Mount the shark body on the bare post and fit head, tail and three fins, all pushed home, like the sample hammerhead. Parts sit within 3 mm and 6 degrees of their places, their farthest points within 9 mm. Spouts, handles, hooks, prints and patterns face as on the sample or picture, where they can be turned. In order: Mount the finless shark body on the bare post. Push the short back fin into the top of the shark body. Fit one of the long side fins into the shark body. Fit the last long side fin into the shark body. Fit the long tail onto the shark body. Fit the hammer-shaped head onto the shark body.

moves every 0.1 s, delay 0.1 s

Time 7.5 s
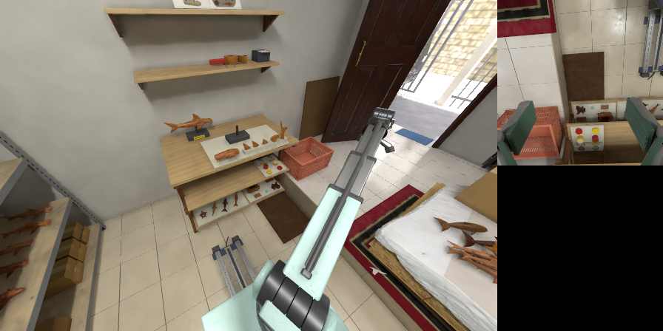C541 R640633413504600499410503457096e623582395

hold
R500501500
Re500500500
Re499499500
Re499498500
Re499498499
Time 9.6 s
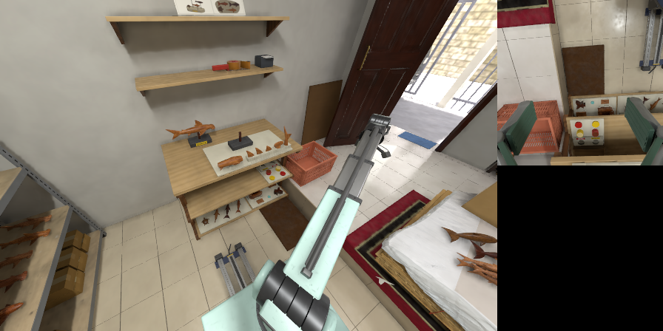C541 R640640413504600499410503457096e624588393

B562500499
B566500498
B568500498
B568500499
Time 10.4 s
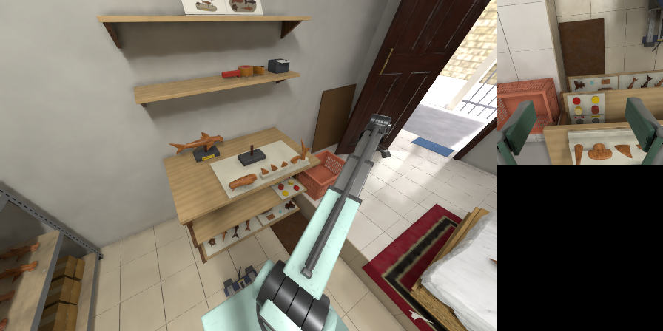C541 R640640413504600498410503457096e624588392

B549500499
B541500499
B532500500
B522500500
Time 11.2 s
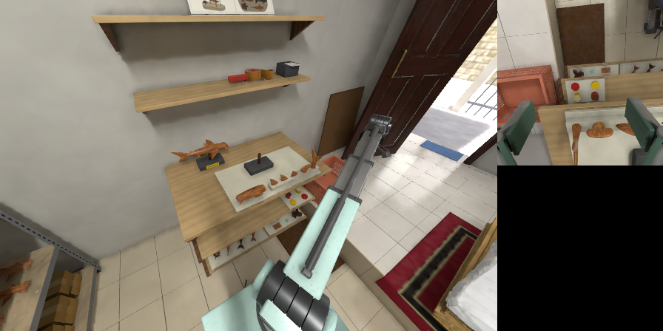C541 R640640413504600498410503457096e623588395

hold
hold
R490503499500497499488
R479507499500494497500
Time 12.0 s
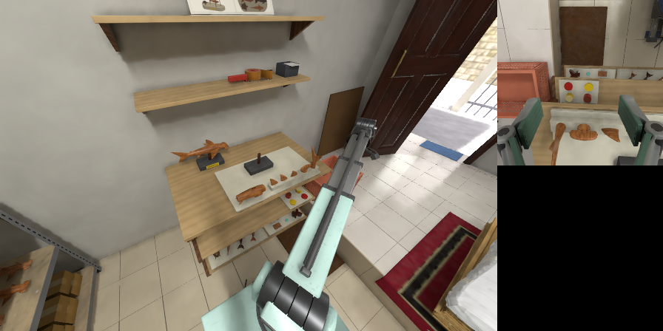C541 R627644412510600498417507445084e610592394

R436519497500482493500
R436519497500482493500
R436519497500482493500
R437519497500483493500
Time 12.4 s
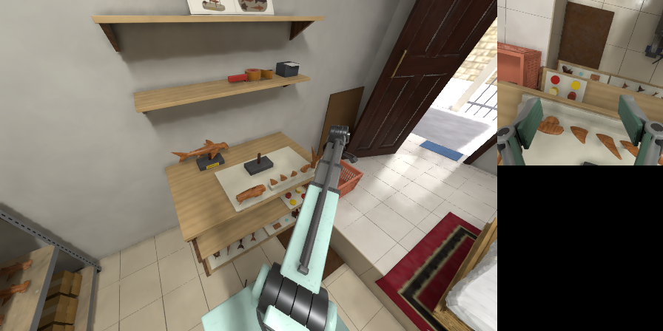C541 R605651411519598501431514429084e586598390

R437519497500483494500
R436519497500483494500
R436518497500483495500
R436519497500483495500
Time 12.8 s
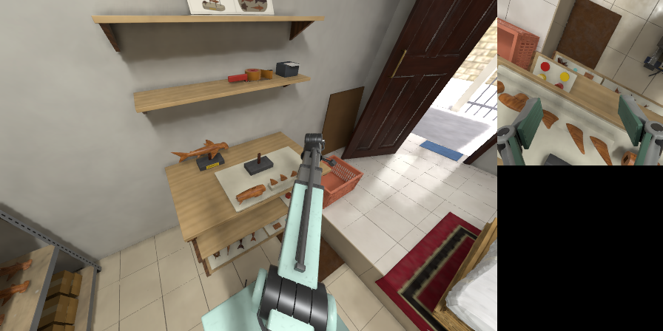C541 R583657411526596505449519416084e563605385

R437518497500484495500
R436518497500484495500
R436518497500484495500
R436518497501484495500
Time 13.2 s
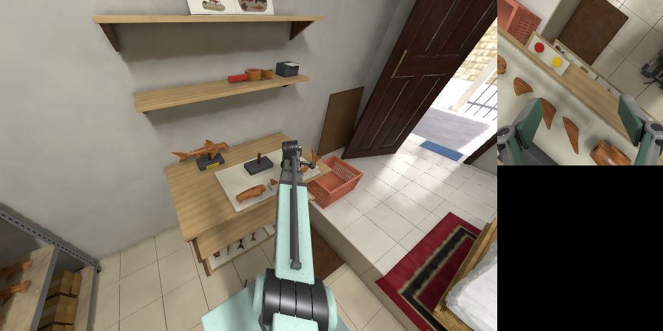C541 R561664410531594511467521408084e542612380

R436518497501484496500
R436519497501484496500
R436518497501484496500
R435519497501484496500
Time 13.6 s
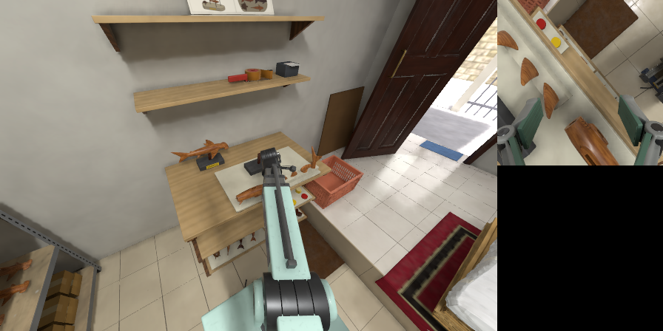C541 R539670409534592518487523404084e522618374

R436518497501484495500
R436519496501483495500
R436519496501481495500
R437519496502480495500
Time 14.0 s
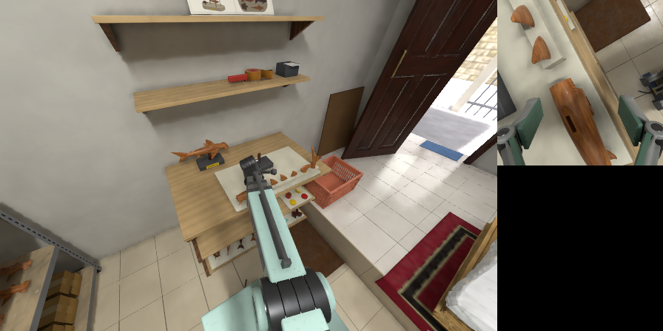C541 R516676408536590526507525403084e504624369

R443517498502479495500
R451516499502479495500
R465513500502480495500
R477510500502483495500
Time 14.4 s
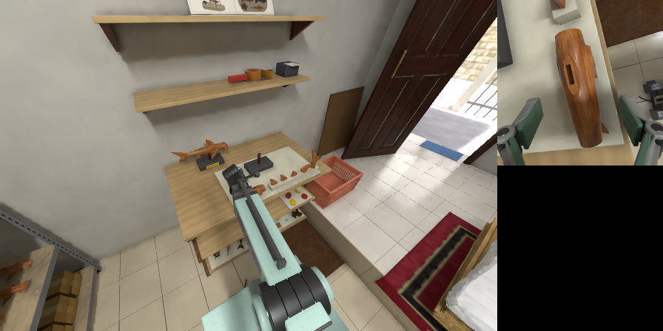C541 R497682407534587536533525409084e488630364

R489507501502488497500
R496506502501492498500
R501505502
hold
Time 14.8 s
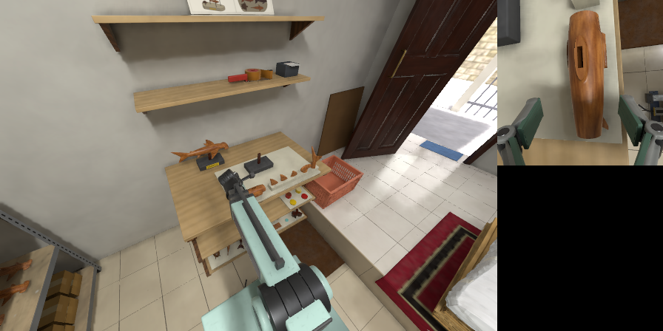C541 R493685408532585543546526415084e485634360

hold
hold
R503510503
R506521505
R508528506
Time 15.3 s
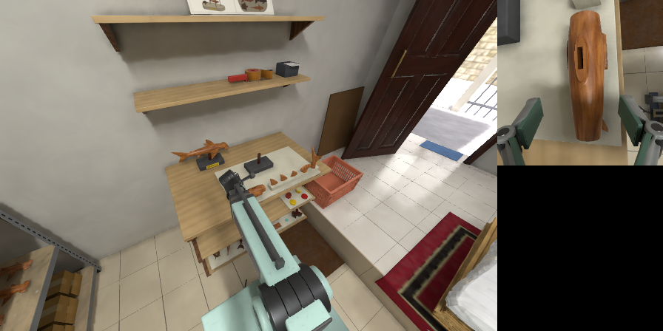C541 R494686408532584543547525415084e485635361

R509528505
R508524506
R508522507
R507519508
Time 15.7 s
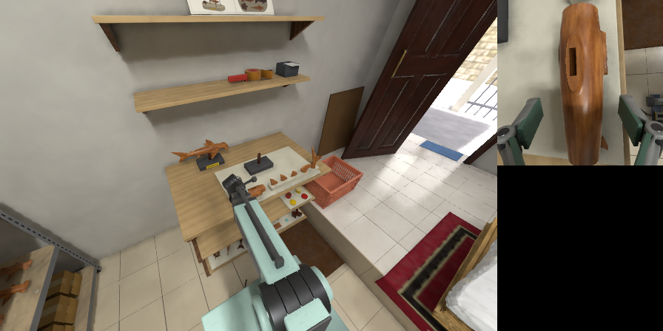C541 R496695410532584543547525415084e487643363

R505516507
R504512506
R503509504
R502505503
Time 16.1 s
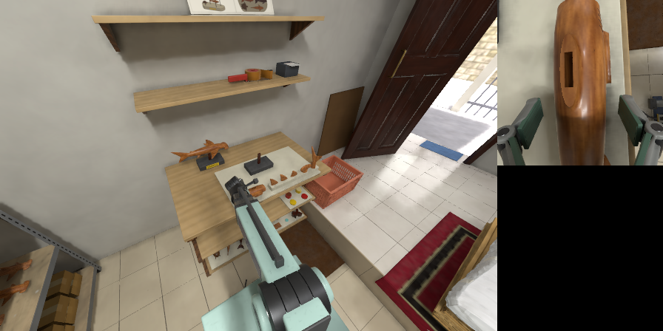C541 R498701412532584543547525415084e489648365

hold
hold
R500500500500500500460
R500500500500500500460
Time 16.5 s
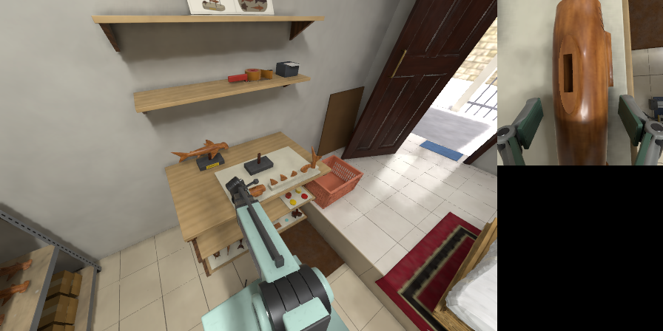C541 R499703413532584543547525415084e489649366

R500500500500500500460
R500500500500500500460
R500500500500500500490
R500500500500500500490
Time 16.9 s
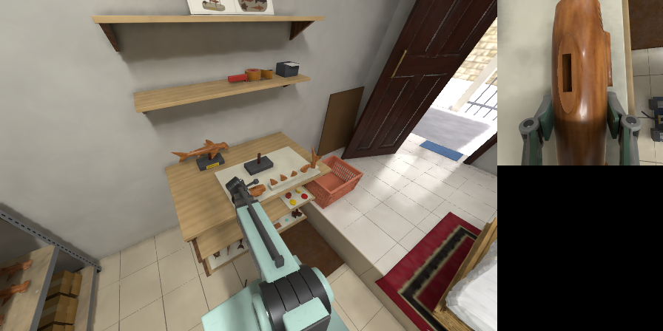C541 R499703413532584543547525415053e489649366

R500499500500500500490
R500496500
R500491500
R500484500
R500478500
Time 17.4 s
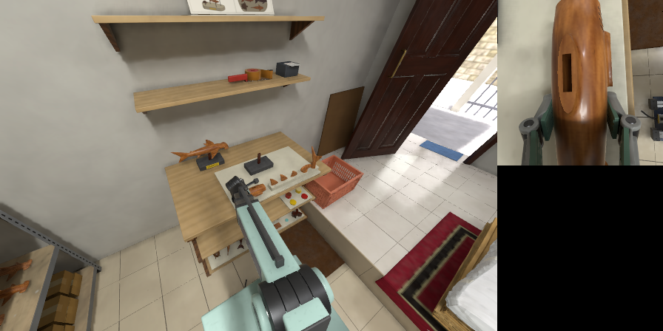C541 R499701413532585543547525415053e489648366

R500473500
R500471500
R500478499
hold
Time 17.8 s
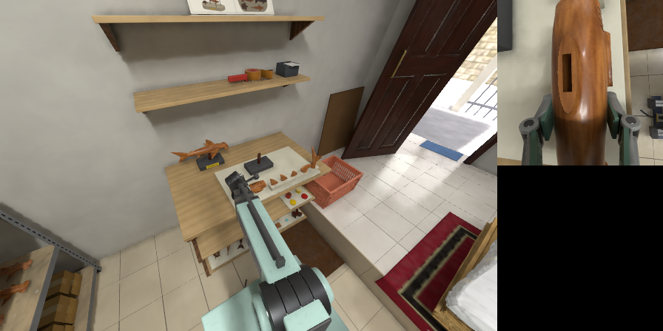C541 R499692413532585543547525415053e489641366

hold
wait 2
R502496509
R504492519
R508487535
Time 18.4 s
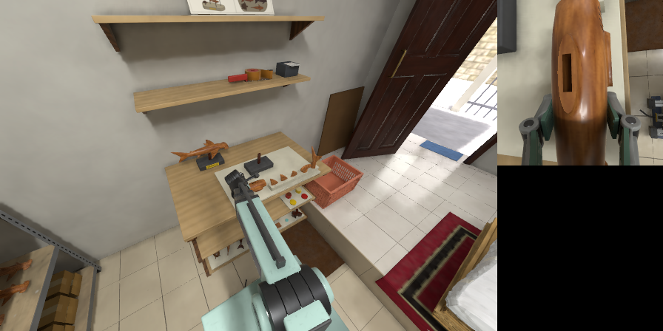C541 R499690414532585543547525415053e489639366

R510484547501500499500
R512481555
R513478559
R514476559501500499500
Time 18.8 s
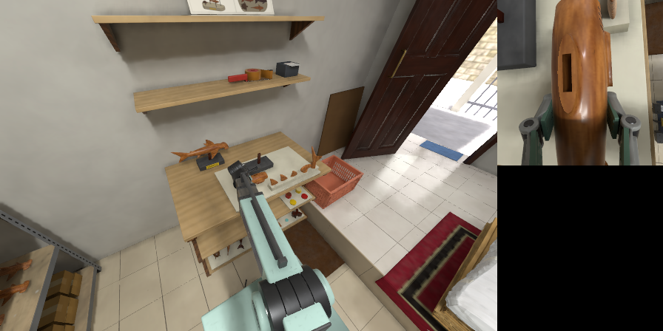C541 R502686428532584543547525415053e491635379

R514475559
R514475559501500499500
R514476559
R514478559
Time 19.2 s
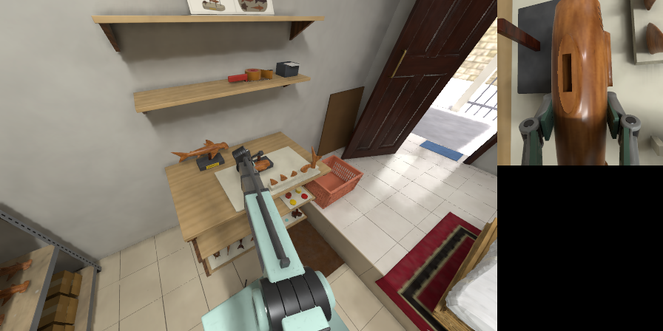C541 R507677448532584544547526416053e494629399

R513481560
R512485559
R512490556
R510495548
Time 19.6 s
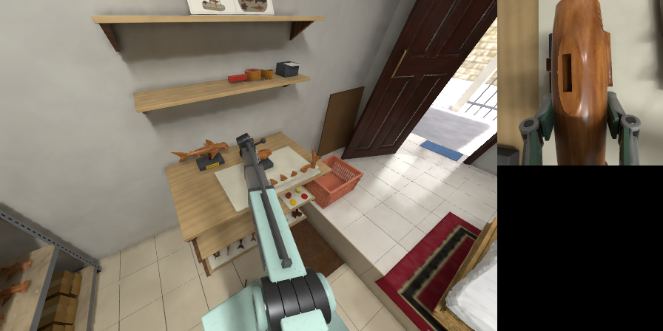C541 R512671469533584544547525416053e497623420

R508499538
R505504525
R502506513
R501505505
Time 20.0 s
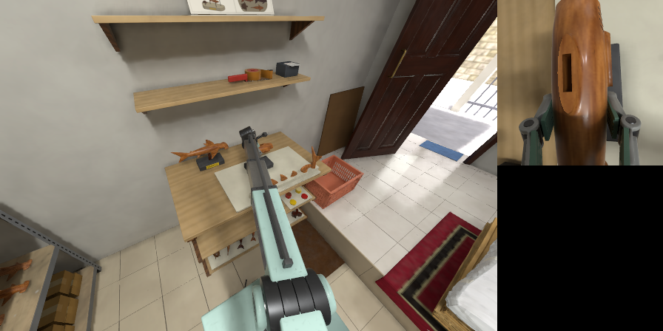C541 R515670483533584544547526416053e500623434

hold
hold
hold
R499503499
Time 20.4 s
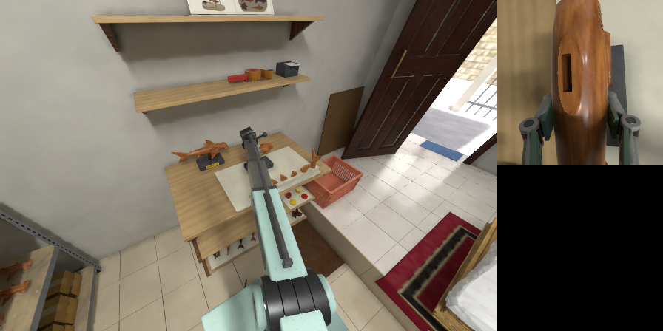C541 R515672485533584544547526416053e500624435

R499506498
R499508499
R499508499
R499508500
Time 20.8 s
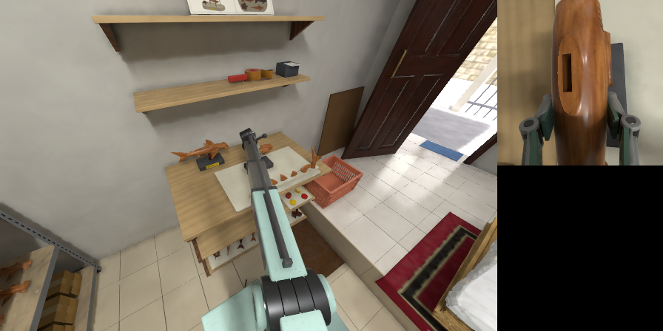C541 R515674485533584544547526416053e500626435

R499509500
R499511499
R499513500499500501500
R499515500
